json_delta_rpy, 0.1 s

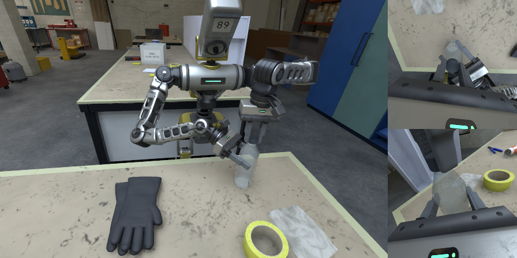R 497 53 116, 69 67 -26, 70 -72 0, 62. L 490 46 199, 0 0 -100, -20 -98 0, 28. Camera 953 -222 523, -85 14 -51, 14 99 3

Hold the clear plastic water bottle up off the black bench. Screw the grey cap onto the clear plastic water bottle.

{"right": {"grip": 0.77}, "left": {"grip": 0.17}}
